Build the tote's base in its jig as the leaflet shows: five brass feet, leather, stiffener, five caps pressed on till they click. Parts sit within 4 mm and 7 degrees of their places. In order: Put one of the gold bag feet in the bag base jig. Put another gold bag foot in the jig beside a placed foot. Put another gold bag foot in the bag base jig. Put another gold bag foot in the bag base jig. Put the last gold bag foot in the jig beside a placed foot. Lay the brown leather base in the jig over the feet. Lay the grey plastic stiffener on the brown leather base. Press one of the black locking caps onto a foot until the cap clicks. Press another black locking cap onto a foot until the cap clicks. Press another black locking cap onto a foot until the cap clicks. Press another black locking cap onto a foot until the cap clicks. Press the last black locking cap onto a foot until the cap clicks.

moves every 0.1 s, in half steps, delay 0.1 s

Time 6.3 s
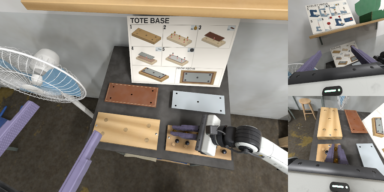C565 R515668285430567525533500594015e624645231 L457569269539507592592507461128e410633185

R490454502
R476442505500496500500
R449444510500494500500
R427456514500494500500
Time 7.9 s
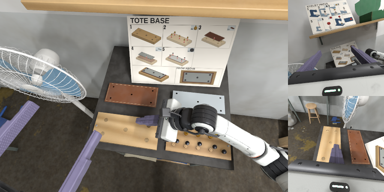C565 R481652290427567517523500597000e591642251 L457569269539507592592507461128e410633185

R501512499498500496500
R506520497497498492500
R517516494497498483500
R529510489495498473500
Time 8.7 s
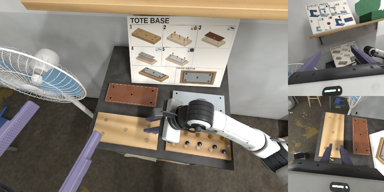C565 R491656287449585511520499598033e588635257 L457569269539507592592507461128e410633185

R548506482493496463500
R545506482492496465500e482460522
R538514486492496465500e484456523
R527520489493496469500e484458520
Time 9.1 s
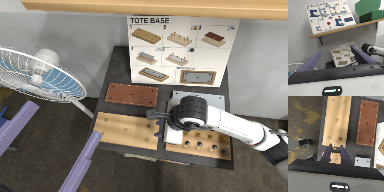C565 R501657283473596505517499599033e584627262 L457569269539507592592507461128e410633185

R514532494497498480500e493472513
R506540497498500490500e503484506
R503536500e509492503
R500522500e507496501
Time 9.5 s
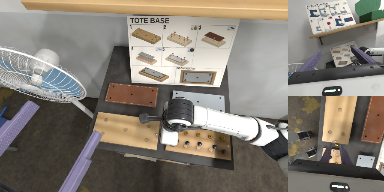C565 R504665282487599503516500599033e583620265 L457569269539507592592507461128e410633185

R500510500
hold
hold
hold
hold
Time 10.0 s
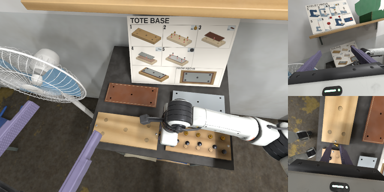C565 R504667282486599503516500599033e584620265 L457569269539507592592507461128e410633185

R500510500
R500520500
R501526499499498499500
R501526499
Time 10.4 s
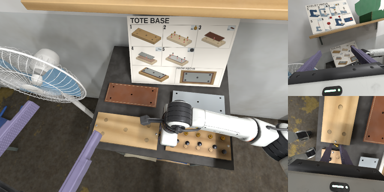C565 R504670282486599502516500599033e584621265 L457569269539507592592507461128e410633185

R500524500
R501520501
hold
hold
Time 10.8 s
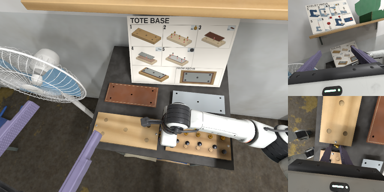C565 R504674281487599502515500599033e584623264 L457569269539507592592507461128e410633185

R499500499501500501467
hold
hold
hold
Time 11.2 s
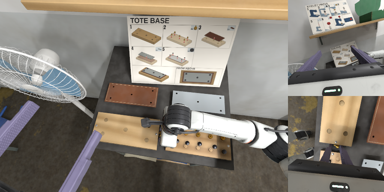C565 R504674281486599502515500599024e585623264 L457569269539507592592507461128e410633185

hold
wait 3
R500488500
R500474500
R500462500
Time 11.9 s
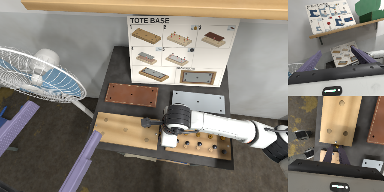C565 R504674281486599502515500599022e585623264 L457569269539507592592507461128e410633185

R499458501
R492466500499502499500
R486480500499506499500
R483490501500512500500
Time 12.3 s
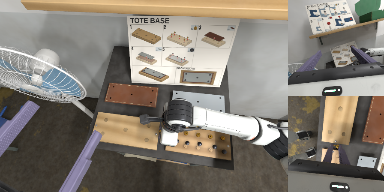C565 R503666281486599502516500599022e583619265 L457569269539507592592507461128e410633185

R482494502501520501500
R476496502500528500500
R469498501500532500500
R463500501500534500500
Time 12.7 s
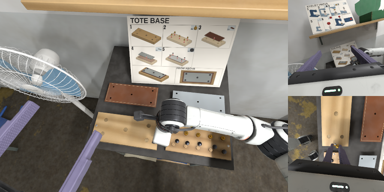C565 R500664282487599504527500596022e578618265 L457569269539507592592507461128e410633185

R463500501501536501500
R463500501501536501500
R463500501501534501500
R465500502500534500500
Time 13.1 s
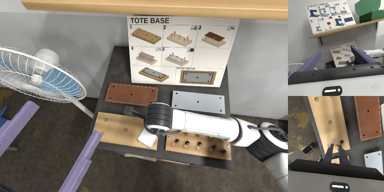C565 R491664282488599507554500584022e570618265 L457569269539507592592507461128e410633185

R468502502500534500500
R475502501500532500500
R480502501501528501500
R484502502501520501500
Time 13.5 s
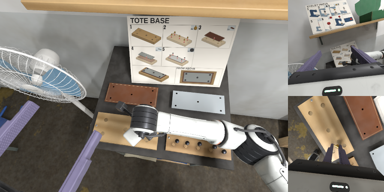C565 R484664282491599510574500567022e561617263 L457569269539507592592507461128e410633185

R487504502500512500500
R486508500
R487512499
R493514499
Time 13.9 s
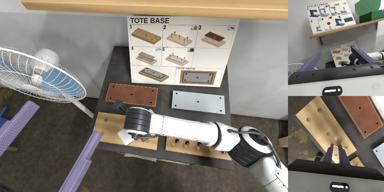C565 R481665282492599511581500559022e558617262 L457569269539507592592507461128e410633185

R497516500
hold
R500504500500500500510
hold
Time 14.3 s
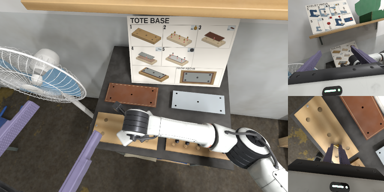C565 R480668282492599511581500559022e557618261 L457569269539507592592507461128e410633185

hold
hold
hold
hold
hold
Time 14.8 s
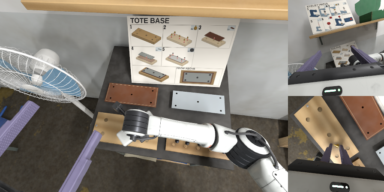C565 R480668282492599511581500559032e557618261 L457569269539507592592507461128e410633185

hold
hold
R500490500
R500476500500498500495
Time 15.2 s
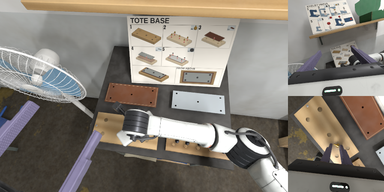C565 R480668282492599511581500559032e557618261 L457569269539507592592507461128e410633185

R497462500500492500500
R497456500500484497500e489480503
R497466500498474496500
R497482500498466496500
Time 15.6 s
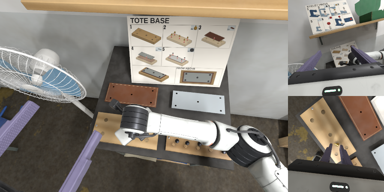C565 R479661282492599510577500564032e556615262 L457569269539507592592507461128e410633185

R497492503498464496500
R497498503500464494500
R496500502500462494500
R497502500498462496500
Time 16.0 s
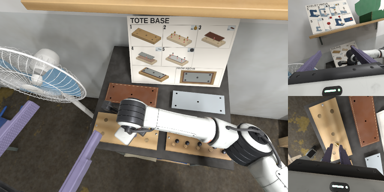C565 R479658283493599507557498582027e554611262 L457569269539507592592507461128e410633186

R499500501498464496500
R499500501498464496500
R499500501498462496500
R499502501498462496500
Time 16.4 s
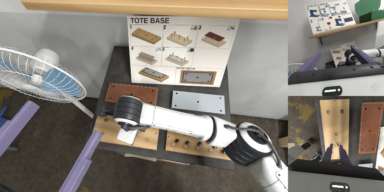C565 R478658283495600505534497594027e553608262 L457569269539507592592507461128e410633186

R499500501500464494500
R497500500500464494500
R499500501498462496500
R500502503498462496500
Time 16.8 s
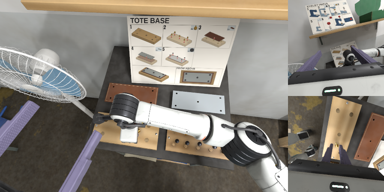C565 R478659283498600503503497600027e550606262 L457569269539507592592507461128e410633186

R500500500498464496500
R500500500498464496500
R500504500500464494500
R500510500500468494500
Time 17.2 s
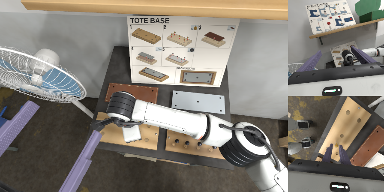C565 R478659283501600501474499597027e548604261 L457569269539507592592507461128e410633186

R500514500500476497500
R501514501499486499500
R501510501
hold
